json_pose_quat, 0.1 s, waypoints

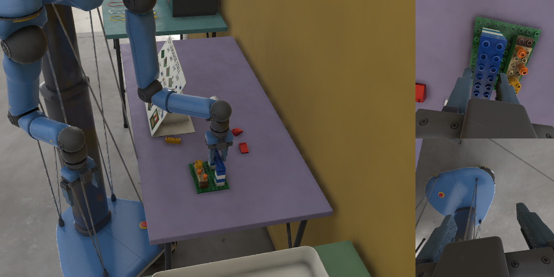R 230 -231 928, 0 0 -100, 0 -100 0, 94. L 421 244 856, 0 0 -100, -61 -79 0, 39. Base. Camera 1092 -748 1969, -45 62 -65, 79 62 4
{"right": {"position": [0.230, -0.231, 0.928], "rotation": [0.000, 1.000, 0.000, 0.000], "gripper": 0.094}, "left": {"position": [0.421, 0.244, 0.856], "rotation": [0.000, 0.946, -0.324, 0.002], "gripper": 0.039}, "base": [0.000, 0.000, 0.000]}

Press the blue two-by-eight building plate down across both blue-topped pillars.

{"left": {"position": [0.421, 0.244, 0.869], "rotation": [0.000, 0.947, -0.320, 0.002]}}
